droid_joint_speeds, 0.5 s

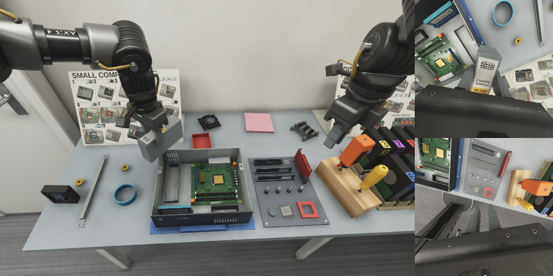R joints 134 44 -121 125 -73 26 -43, 430 -310 306, 0 0 -100, 48 -88 -1, 17. L joints 107 14 -114 88 -71 17 -58, 568 139 192, 0 1 -100, 65 76 0, 41. Torso joints 782. Base. Head -3 47. Camera 131 -4 651, 68 -3 -73, -5 -100 0

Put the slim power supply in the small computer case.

[0.00, 0.00, 0.00, 0.00, 0.00, 0.00, 0.00, 0.84, -0.02, -0.02, 0.10, 0.49, 0.03, -0.17, 1.59, 0.72, -0.002, 0.000, 0.000, 0.000, 0.00, 0.00]
